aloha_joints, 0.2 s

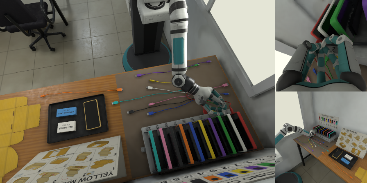R joints 3 55 80 118 54 49, 865 144 916, 72 68 -14, -22 3 -97, 1, tips 0 -13 145, 32 -11 146, 9 5 148, -1 2 149, -7 -6 149. Torso joints 574. Base. Camera 977 -294 1599, -38 6 -92, 20 98 -2
[0.046, 0.960, 1.397, 2.067, 0.950, 0.856, 0.01, 0.000, -0.013, 0.145, 0.032, -0.011, 0.146, 0.009, 0.005, 0.148, -0.001, 0.002, 0.149, -0.007, -0.006, 0.149, 0.574, 0.000, 0.000, 0.000]

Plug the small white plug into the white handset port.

[0.046, 0.964, 1.389, 2.066, 0.947, 0.861, 0.01, 0.000, -0.007, 0.142, 0.023, -0.008, 0.142, -0.004, -0.005, 0.138, 0.008, -0.011, 0.140, 0.009, 0.003, 0.139, 0.574, 0.000, 0.000, 0.000]
